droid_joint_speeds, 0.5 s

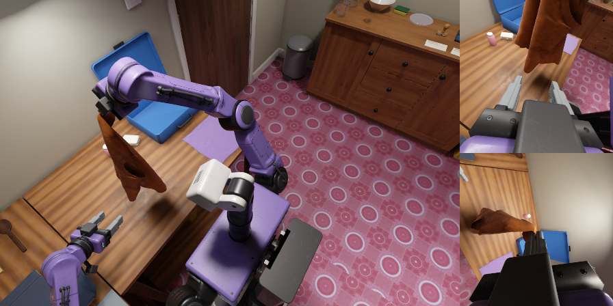R joints 148 6 93 50 -37 -118 -2, 497 -13 573, 70 14 -70, 72 -4 70, 3. L joints 129 86 73 123 -28 -65 -16, 443 189 259, 31 -79 -53, -93 -37 0, 57. Torso joints 606. Base. Camera -74 196 1085, 33 -45 -83, -83 -56 -3

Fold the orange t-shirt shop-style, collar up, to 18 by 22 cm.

[0.00, 0.00, 0.00, 0.00, 0.00, 0.00, 0.00, 0.95, 0.00, 0.00, 0.00, 0.00, 0.00, 0.00, 0.00, 0.40, 0.000, 0.000, 0.000, 0.000]
